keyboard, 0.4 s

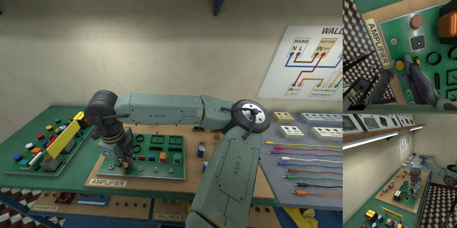R -165 445 280, 0 100 1, 32 -1 95, 21. Base. Head 4 38. Camera 505, 0 62 79, 100 0 0

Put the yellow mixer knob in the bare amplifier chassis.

> z10
